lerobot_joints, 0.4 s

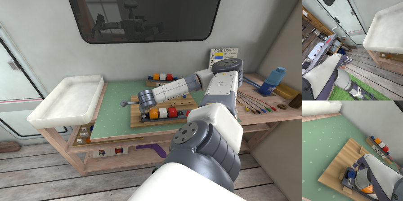R joints 40 97 -61 132 41 -75 102, 389 -468 55, 1 -1 -100, 63 -78 1, 10, tips 12 28 124, 19 61 125, 6 45 70, -10 42 62, -22 41 56. L joints 89 14 -68 86 53 -97 62, 625 2 258, 0 0 -100, -100 0 0, 96, tips 15 12 123, 21 -106 124, 4 -106 125, -13 -107 122, -28 -104 102. Torso joints 649. Base. Head -59 39. Camera 95 -73 553, 40 -67 -63, -86 -52 0
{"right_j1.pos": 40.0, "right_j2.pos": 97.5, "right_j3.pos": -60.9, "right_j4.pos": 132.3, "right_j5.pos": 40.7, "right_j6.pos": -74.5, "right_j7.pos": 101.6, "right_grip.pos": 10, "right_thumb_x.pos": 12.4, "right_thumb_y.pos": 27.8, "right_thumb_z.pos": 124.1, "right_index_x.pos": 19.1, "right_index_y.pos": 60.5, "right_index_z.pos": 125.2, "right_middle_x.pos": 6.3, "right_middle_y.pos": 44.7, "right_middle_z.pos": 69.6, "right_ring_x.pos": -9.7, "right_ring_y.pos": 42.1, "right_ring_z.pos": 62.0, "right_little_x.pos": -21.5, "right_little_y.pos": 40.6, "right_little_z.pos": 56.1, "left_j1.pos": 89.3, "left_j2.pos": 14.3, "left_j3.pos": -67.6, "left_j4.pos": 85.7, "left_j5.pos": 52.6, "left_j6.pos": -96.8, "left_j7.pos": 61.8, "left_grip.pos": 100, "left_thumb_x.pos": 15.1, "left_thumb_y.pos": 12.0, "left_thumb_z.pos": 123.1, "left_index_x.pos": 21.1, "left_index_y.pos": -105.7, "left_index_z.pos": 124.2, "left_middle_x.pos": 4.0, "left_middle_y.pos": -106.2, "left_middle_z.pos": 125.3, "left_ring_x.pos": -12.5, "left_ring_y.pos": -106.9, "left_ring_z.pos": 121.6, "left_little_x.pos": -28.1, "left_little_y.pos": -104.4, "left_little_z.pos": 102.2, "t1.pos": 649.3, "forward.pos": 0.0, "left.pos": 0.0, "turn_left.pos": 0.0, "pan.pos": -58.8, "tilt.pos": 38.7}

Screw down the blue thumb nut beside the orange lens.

{"right_j1.pos": 40.0, "right_j2.pos": 97.5, "right_j3.pos": -60.9, "right_j4.pos": 132.3, "right_j5.pos": 40.8, "right_j6.pos": -74.6, "right_j7.pos": 101.6, "right_grip.pos": 15, "right_thumb_x.pos": 17.6, "right_thumb_y.pos": 24.3, "right_thumb_z.pos": 124.1, "right_index_x.pos": 14.8, "right_index_y.pos": 65.7, "right_index_z.pos": 125.2, "right_middle_x.pos": 6.3, "right_middle_y.pos": 44.6, "right_middle_z.pos": 69.6, "right_ring_x.pos": -9.8, "right_ring_y.pos": 42.1, "right_ring_z.pos": 62.1, "right_little_x.pos": -21.0, "right_little_y.pos": 40.6, "right_little_z.pos": 55.7, "left_j1.pos": 89.3, "left_j2.pos": 14.3, "left_j3.pos": -67.6, "left_j4.pos": 85.7, "left_j5.pos": 52.6, "left_j6.pos": -96.8, "left_j7.pos": 61.8, "left_grip.pos": 100, "left_thumb_x.pos": 15.1, "left_thumb_y.pos": 12.0, "left_thumb_z.pos": 123.1, "left_index_x.pos": 21.1, "left_index_y.pos": -105.7, "left_index_z.pos": 124.2, "left_middle_x.pos": 4.0, "left_middle_y.pos": -106.2, "left_middle_z.pos": 125.3, "left_ring_x.pos": -12.5, "left_ring_y.pos": -106.9, "left_ring_z.pos": 121.6, "left_little_x.pos": -28.1, "left_little_y.pos": -104.4, "left_little_z.pos": 102.2, "t1.pos": 649.4, "forward.pos": 0.0, "left.pos": 0.1, "turn_left.pos": 0.0, "pan.pos": -58.8, "tilt.pos": 38.7}
